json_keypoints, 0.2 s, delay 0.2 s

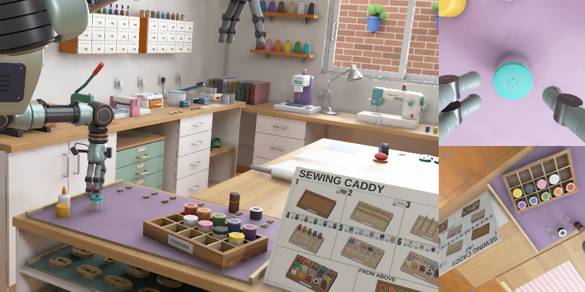R 625 4 1413, 0 0 -100, 0 100 0, 126, tips 0 -75 146, 12 74 147, -12 74 147. L 452 487 920, 0 -1 -100, 56 83 0, 55, tips 0 37 145, 12 -35 146, -12 -35 147. Base. Camera -93 -1088 1436, 51 83 -21, 86 -51 7
{"right": {"points": [624.9, 4.5, 1533.1, 624.6, -68.8, 1413.2, 624.6, 77.3, 1412.9], "thumb": [0.0, -74.9, 145.6], "index": [11.5, 73.7, 146.7], "middle": [-11.5, 73.7, 146.7]}, "left": {"points": [451.8, 487.6, 1040.5, 473.3, 517.8, 920.3, 431.2, 455.8, 920.6], "thumb": [0.0, 36.7, 145.3], "index": [11.5, -35.3, 146.5], "middle": [-11.5, -35.4, 146.5]}, "base": [0.0, 0.0, 0.000]}

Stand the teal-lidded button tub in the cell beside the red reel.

{"right": {"points": [624.7, 4.5, 1533.1, 624.3, -68.8, 1413.2, 624.4, 77.3, 1412.9], "index": [11.5, 73.6, 146.8], "middle": [-11.5, 73.6, 146.8]}, "left": {"points": [451.4, 490.1, 1037.9, 472.5, 520.7, 917.8, 430.4, 458.6, 918.0], "thumb": [0.0, 36.9, 145.3], "middle": [-11.5, -35.8, 146.6]}, "base": [0.1, 0.0, 0.000]}
